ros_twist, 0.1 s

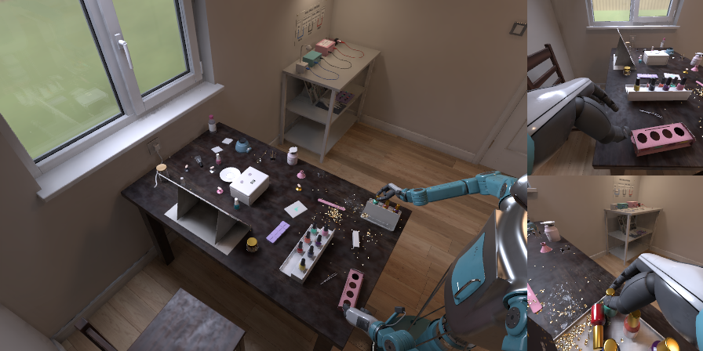R 460 -447 823, 61 20 -77, 30 -95 0, 3, tips 15 33 124, 16 60 125, 6 44 68. L 431 230 937, 11 -63 -77, -99 -17 0, 21, tips 15 -22 124, 15 -72 125, 6 -43 74. Base. Camera 522 787 2058, 31 -64 -71, -90 -44 0

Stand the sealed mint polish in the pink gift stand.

right_twist: {linear: {x: 0.000, y: 0.000, z: 0.000}, angular: {x: 0.00, y: 0.00, z: 0.00}}
right_gripper: {position: 0.000}
right_thumb: {thumb_x: 0.000, thumb_y: 0.000, thumb_z: 0.000}
right_index: {index_x: 0.000, index_y: 0.000, index_z: 0.000}
right_middle: {middle_x: 0.000, middle_y: 0.001, middle_z: -0.017}
left_twist: {linear: {x: 0.000, y: 0.000, z: 0.000}, angular: {x: 0.00, y: 0.00, z: 0.00}}
left_gripper: {position: 0.021}
left_thumb: {thumb_x: 0.000, thumb_y: 0.000, thumb_z: 0.000}
left_index: {index_x: 0.000, index_y: 0.000, index_z: 0.000}
left_middle: {middle_x: 0.000, middle_y: 0.000, middle_z: 0.000}
cmd_vel: {linear: {x: 0.000, y: 0.000}, angular: {z: 0.00}}
